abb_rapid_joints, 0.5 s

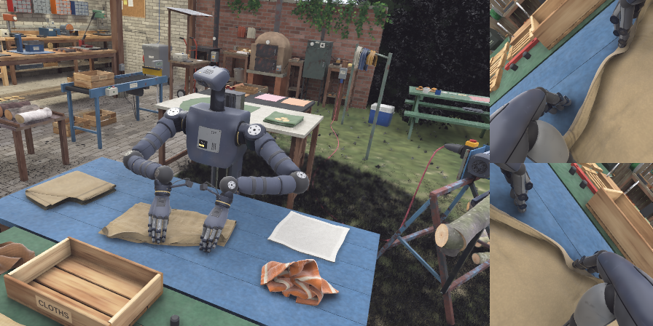R joints 65 8 -69 81 38 -72 40, 601 79 816, 1 0 -100, 89 45 1, 96, tips 15 -15 122, 21 107 124, 4 115 123, -13 115 119, -28 105 102. L joints 55 57 -62 111 43 -70 53, 559 261 813, 1 0 -100, -100 -1 -1, 96, tips 15 21 120, 21 -106 124, 4 -107 125, -12 -107 122, -28 -104 102. Torso joints 592. Base. Camera 1603 787 1621, -86 -34 -38, -40 91 9
T_ROB_R: MoveAbsJ [64.5,8.2,-69.0,81.3,38.4,-71.9,39.9], vmax, fine, tool0;
T_ROB_R: g_MoveTo 96.0;
T_ROB_R: Set_thumb [15.4,-15.2,121.9];
T_ROB_R: Set_index [20.6,107.2,123.6];
T_ROB_R: Set_middle [4.2,114.9,123.0];
T_ROB_R: Set_ring [-12.7,115.4,119.0];
T_ROB_R: Set_little [-28.2,104.6,102.1];
T_ROB_L: MoveAbsJ [55.0,57.4,-61.8,111.0,43.2,-70.2,53.2], vmax, fine, tool0;
T_ROB_L: g_MoveTo 96.0;
T_ROB_L: Set_thumb [15.4,20.5,119.8];
T_ROB_L: Set_index [21.2,-106.0,124.1];
T_ROB_L: Set_middle [3.9,-106.9,124.7];
T_ROB_L: Set_ring [-12.4,-106.7,121.6];
T_ROB_L: Set_little [-28.4,-104.2,102.3];
Set_torso [592.2];
Set_base [0.0,0.0,0.0];

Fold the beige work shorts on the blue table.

T_ROB_R: MoveAbsJ [64.8,7.0,-69.0,78.5,38.7,-70.9,38.8], vmax, fine, tool0;
T_ROB_R: g_MoveTo 88.0;
T_ROB_R: Set_thumb [15.3,-9.6,124.1];
T_ROB_R: Set_index [21.1,104.1,124.7];
T_ROB_R: Set_middle [4.1,103.5,125.9];
T_ROB_R: Set_ring [-12.6,107.2,121.5];
T_ROB_R: Set_little [-28.3,104.4,102.4];
T_ROB_L: MoveAbsJ [55.2,56.3,-61.9,108.8,43.1,-69.4,52.2], vmax, fine, tool0;
T_ROB_L: g_MoveTo 91.3;
T_ROB_L: Set_thumb [15.0,5.8,125.0];
T_ROB_L: Set_index [21.3,-106.0,124.3];
T_ROB_L: Set_middle [3.8,-106.8,124.7];
T_ROB_L: Set_ring [-12.3,-106.4,121.6];
T_ROB_L: Set_little [-28.5,-104.5,102.4];
Set_base [-0.1,0.0,0.0];
